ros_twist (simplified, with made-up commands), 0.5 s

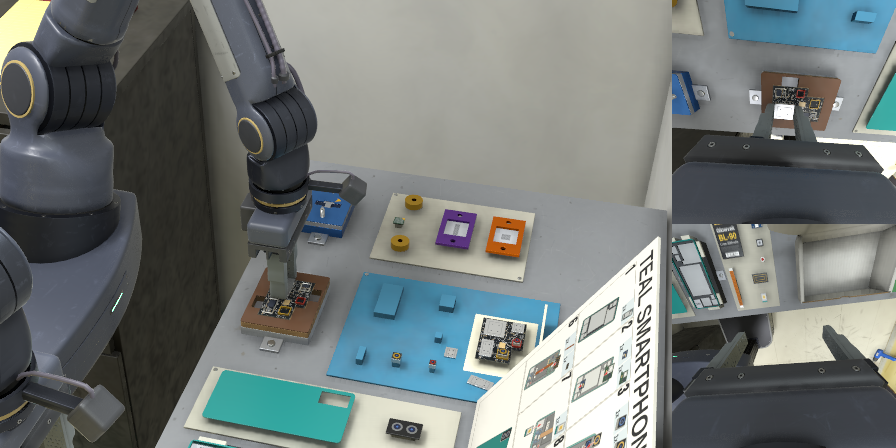R 348 -394 229, 0 0 -100, 0 -100 0, 110. L 367 137 32, 0 0 -100, 3 -100 0, 27. Base. Camera 711 -809 879, -22 76 -60, 96 28 0

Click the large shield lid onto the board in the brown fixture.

right_twist: {linear: {x: 0.000, y: 0.000, z: 0.000}, angular: {x: 0.00, y: 0.00, z: 0.00}}
right_gripper: {position: 0.110}
left_twist: {linear: {x: -0.001, y: -0.002, z: 0.000}, angular: {x: 0.00, y: 0.00, z: 0.00}}
left_gripper: {position: 0.042}
cmd_vel: {linear: {x: 0.000, y: 0.000}, angular: {z: 0.000}}
